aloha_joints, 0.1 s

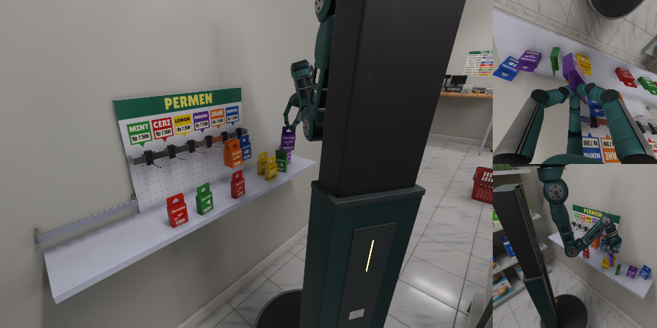R joints 4 3 134 -21 -109 -123, 407 -22 257, 19 26 -95, -40 90 17, 2, tips 0 -9 152, 10 6 153, -7 4 152. Torso joints 843. Base. Camera -556 385 508, 90 -19 -38, -21 -98 -3
[0.076, 0.053, 2.343, -0.373, -1.898, -2.153, 0.01, 0.000, -0.009, 0.152, 0.010, 0.006, 0.153, -0.007, 0.004, 0.152, 0.843, 0.000, 0.000, 0.000]

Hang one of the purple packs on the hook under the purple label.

[-0.081, -0.048, 2.451, -0.354, -1.899, -2.157, 0.00, 0.000, -0.005, 0.150, 0.003, 0.001, 0.149, -0.002, 0.001, 0.150, 0.843, 0.000, 0.000, 0.000]
